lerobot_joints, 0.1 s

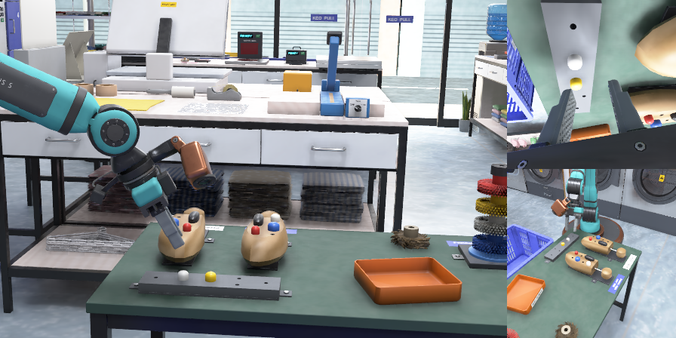R joints -18 -11 127 -3 35 7, 593 163 95, 46 11 -88, -22 97 1, 38. Camera 787 -1028 489, -5 98 -22, 100 5 2
{"j1.pos": -17.9, "j2.pos": -10.5, "j3.pos": 126.6, "j4.pos": -3.5, "j5.pos": 35.4, "j6.pos": 7.4, "grip.pos": 35}

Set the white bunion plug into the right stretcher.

{"j1.pos": -15.8, "j2.pos": -9.5, "j3.pos": 128.6, "j4.pos": -2.8, "j5.pos": 32.3, "j6.pos": 5.2, "grip.pos": 35}
